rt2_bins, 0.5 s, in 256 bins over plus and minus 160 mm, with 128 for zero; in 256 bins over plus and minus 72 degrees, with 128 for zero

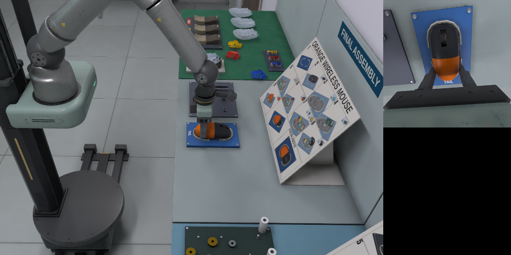R 554 -127 834, 1 0 -100, -1 -100 0, 53. Base. Camera 494 -1045 1648, 2 75 -66, 100 0 2

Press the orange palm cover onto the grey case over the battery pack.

0 128 127 131 128 128 128 106 128 128 128
